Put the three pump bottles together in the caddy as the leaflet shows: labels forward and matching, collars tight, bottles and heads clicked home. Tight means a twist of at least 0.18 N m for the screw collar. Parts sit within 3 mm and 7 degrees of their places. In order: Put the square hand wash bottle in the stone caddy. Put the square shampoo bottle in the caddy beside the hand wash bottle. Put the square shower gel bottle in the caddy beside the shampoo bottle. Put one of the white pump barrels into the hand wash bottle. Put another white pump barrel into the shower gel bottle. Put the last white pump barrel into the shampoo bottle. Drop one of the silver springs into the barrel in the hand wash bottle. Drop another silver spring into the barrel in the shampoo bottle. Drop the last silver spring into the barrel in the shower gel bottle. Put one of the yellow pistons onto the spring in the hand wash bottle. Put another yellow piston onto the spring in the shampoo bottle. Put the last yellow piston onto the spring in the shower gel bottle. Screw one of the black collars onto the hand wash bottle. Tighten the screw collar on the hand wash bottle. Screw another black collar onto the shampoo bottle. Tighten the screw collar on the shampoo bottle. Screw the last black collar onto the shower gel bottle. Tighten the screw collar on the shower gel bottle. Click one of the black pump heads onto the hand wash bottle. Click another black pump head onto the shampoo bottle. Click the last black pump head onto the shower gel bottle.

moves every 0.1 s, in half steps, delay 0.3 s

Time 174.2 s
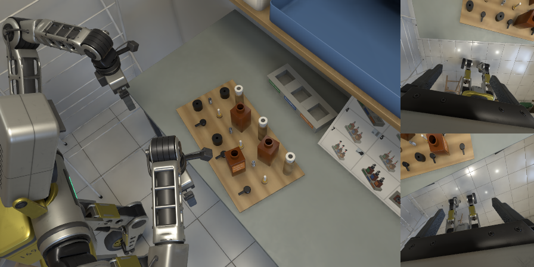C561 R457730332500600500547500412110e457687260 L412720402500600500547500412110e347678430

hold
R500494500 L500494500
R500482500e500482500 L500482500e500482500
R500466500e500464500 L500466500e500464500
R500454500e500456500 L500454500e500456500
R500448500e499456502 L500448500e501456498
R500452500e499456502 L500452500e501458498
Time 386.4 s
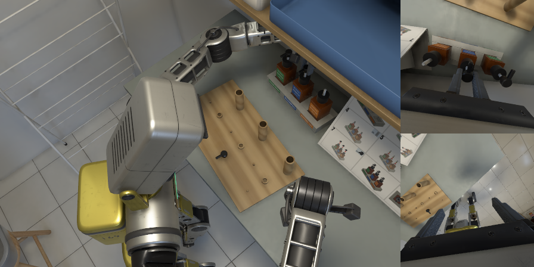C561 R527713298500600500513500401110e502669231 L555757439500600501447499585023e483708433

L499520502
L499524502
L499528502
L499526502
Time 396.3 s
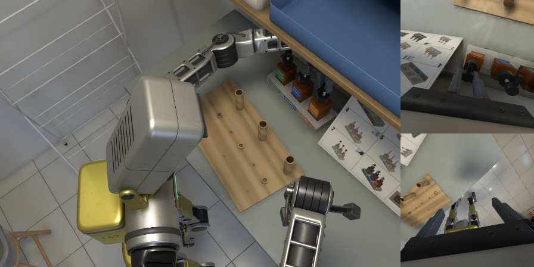C561 R527713298500600500513500401110e502669231 L567756418513597480449523582023e488710427

hold
hold
hold
hold
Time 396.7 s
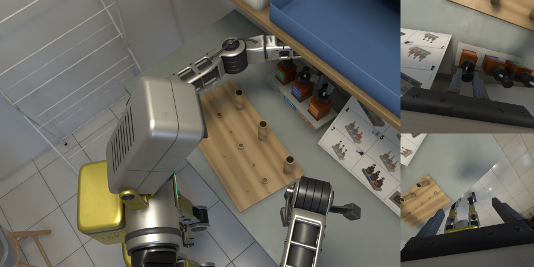C561 R527713298500600500513500401110e502669231 L567757418501600500447500585023e494707420

L500510500
L499514502
L499518502
L499518502
L499522502
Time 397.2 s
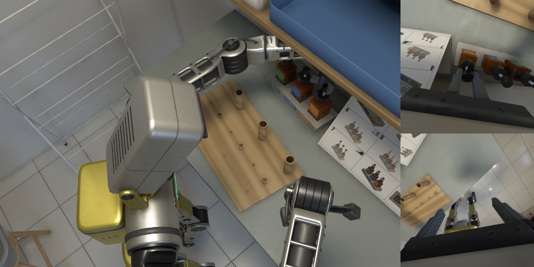C561 R527713298500600500513500401110e502669231 L567757418501600501447500585023e495707420

L501524503
L501528503
L499526502
L499528502
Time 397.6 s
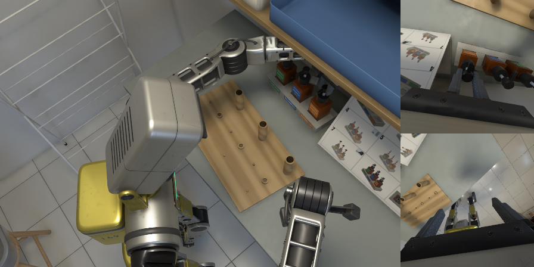C561 R527713298500600500513500401110e502669231 L567758418501600501447500585023e494707420

L498532503
hold
L501504503
hold
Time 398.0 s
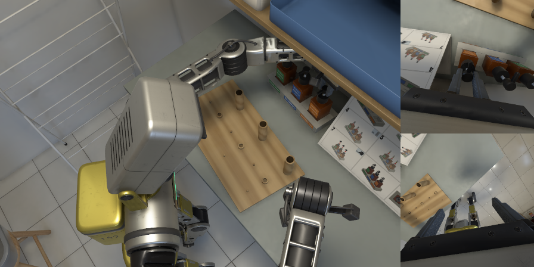C561 R527713298500600500513500401110e502669231 L567759418502600501447500585023e495708420

hold
hold
hold
hold
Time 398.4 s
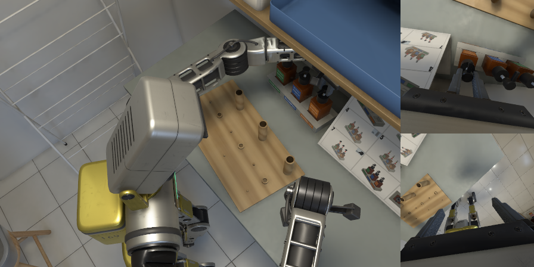C561 R527713298500600500513500401110e502669231 L567759419501600501447500585023e495708419

L502502501
hold
hold
L500502500
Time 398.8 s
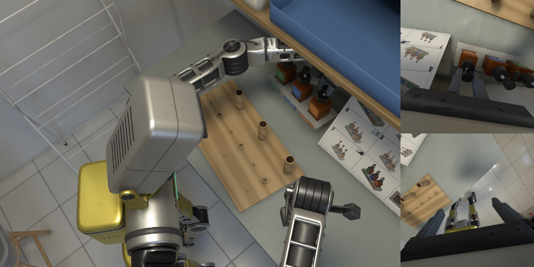C561 R527713298500600500513500401110e502669231 L567759419501600501447500585023e495708419

L500500500
hold
hold
hold
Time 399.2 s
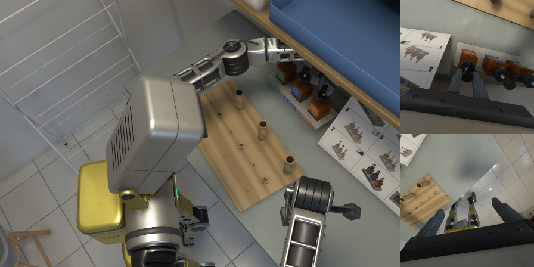C561 R527713298500600500513500401110e502669231 L567759419501600501447500585023e495708419

L500500500500500500514
hold
hold
hold
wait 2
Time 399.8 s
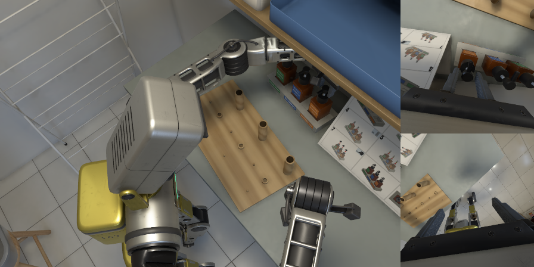C561 R527713298500600500513500401110e502669231 L567759419501600501447500585037e495708419

L500488500
L496476500499500502500
L484480491496498507500
L472490480492498514518
L455494461489496515500
L441496446489494515517
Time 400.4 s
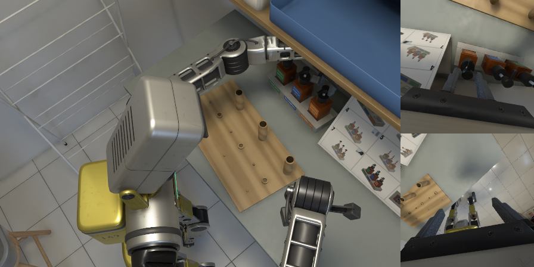C561 R527713298500600500513500401110e502669231 L567756419500600500447500585037e495707419

L429506451494494510500
L425520462499496502500
L422526479503498495500e435516562
L423524494506500490500e430508559
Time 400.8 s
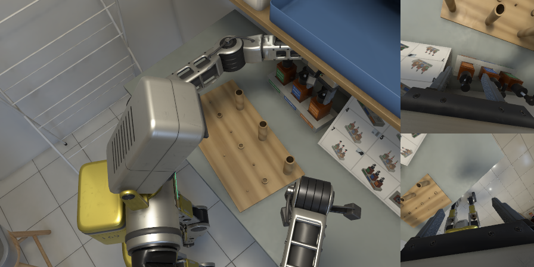C561 R527713298500600500513500401110e502669231 L558754411491599494445500583069e492708423

L430506502509504489500e436500549
L442482509509506489500
L458474509505506491500
L475474509503504495500
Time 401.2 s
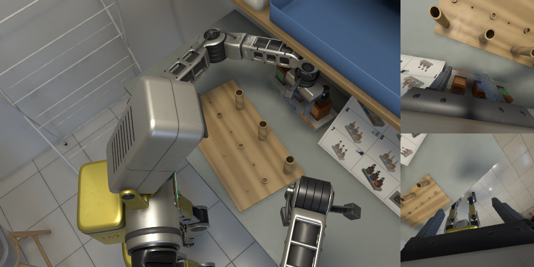C561 R527713298500600500513500401110e502669231 L541759406494600496443500582069e479711436

L488486505
L497496501
L500500500499502502500
hold
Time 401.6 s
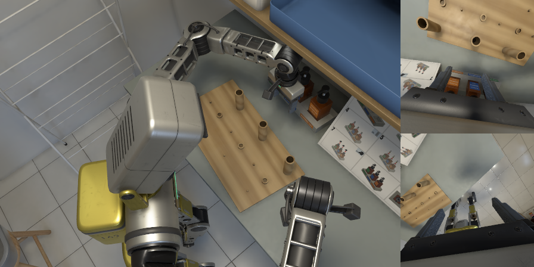C561 R527713298500600500513500401110e502669231 L532754407501600501446500584069e469710442

hold
hold
hold
hold
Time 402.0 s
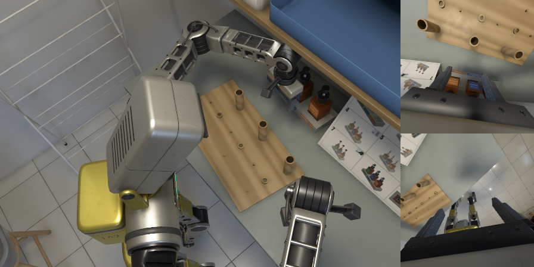C561 R527713298500600500513500401110e502669231 L531754407500600500447500585069e469709442

hold
hold
hold
hold
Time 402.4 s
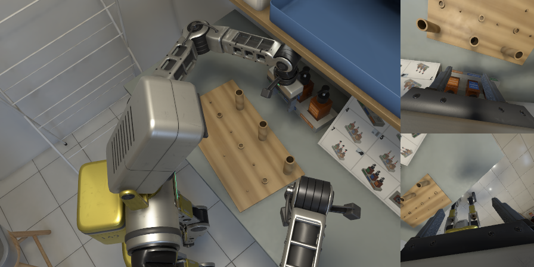C561 R527713298500600500513500401110e502669231 L531754407500600500447500585069e469709442

hold
hold
hold
hold
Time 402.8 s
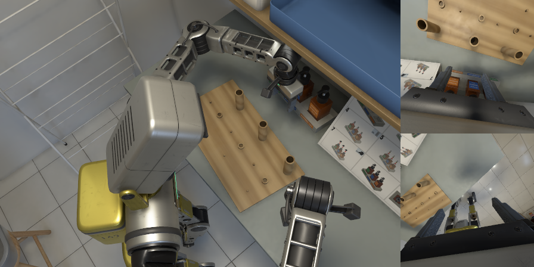C561 R527713298500600500513500401110e502669231 L531754407500600500447500585069e469709442

done
